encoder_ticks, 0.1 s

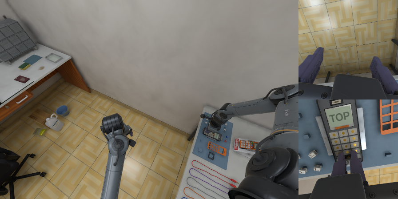R joints 6 83 -72 83 -24 -1 -112, 173 -606 833, 0 1 -100, -34 94 1, 12. L joints 28 -13 -46 85 27 -115 21, 456 -81 1074, 0 0 -100, 0 -100 0, 94. Torso joints 606. Base. Camera 213 -49 1729, 43 -39 -82, -68 -74 0
2121,2991,1228,2997,1773,2040,776,12,2363,1905,1530,3010,2361,737,2282,94,606,0,0,2048

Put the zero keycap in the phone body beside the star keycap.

2121,2987,1228,2990,1773,2042,774,9,2363,1906,1530,3010,2361,737,2282,94,606,0,0,2048
